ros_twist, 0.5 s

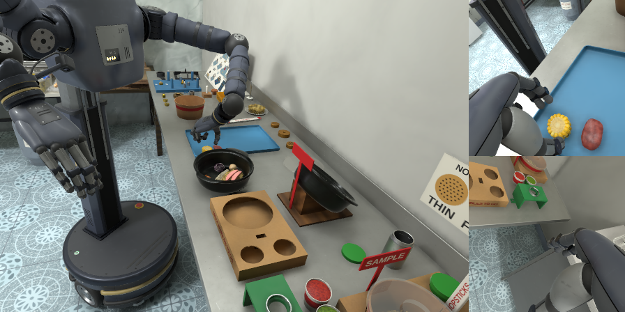R 455 -423 264, 0 0 -100, 100 0 0, 96, tips 15 -12 123, 21 106 124, 4 106 125, -13 107 122, -28 104 102. L 376 158 62, -6 24 -97, 97 24 0, 50, tips 15 -14 125, 24 -79 125, 6 -79 125, -10 -40 66, -21 -39 59. Base. Camera 898 -672 582, -37 77 -51, 88 48 8

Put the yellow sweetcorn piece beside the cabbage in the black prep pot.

right_twist: {linear: {x: 0.000, y: 0.000, z: 0.000}, angular: {x: 0.00, y: 0.00, z: 0.00}}
right_gripper: {position: 0.096}
right_thumb: {thumb_x: 0.000, thumb_y: 0.000, thumb_z: 0.000}
right_index: {index_x: 0.000, index_y: 0.000, index_z: 0.000}
right_middle: {middle_x: 0.000, middle_y: 0.000, middle_z: 0.000}
right_ring: {ring_x: 0.000, ring_y: 0.000, ring_z: 0.000}
right_little: {little_x: 0.000, little_y: 0.000, little_z: 0.000}
left_twist: {linear: {x: -0.001, y: 0.001, z: -0.013}, angular: {x: 0.00, y: 0.01, z: -0.02}}
left_gripper: {position: 0.051}
left_thumb: {thumb_x: 0.000, thumb_y: 0.004, thumb_z: 0.000}
left_index: {index_x: 0.000, index_y: -0.003, index_z: 0.000}
left_middle: {middle_x: 0.000, middle_y: 0.000, middle_z: 0.000}
left_ring: {ring_x: 0.000, ring_y: 0.000, ring_z: 0.000}
left_little: {little_x: -0.001, little_y: 0.000, little_z: 0.002}
cmd_vel: {linear: {x: 0.000, y: 0.000}, angular: {z: 0.000}}
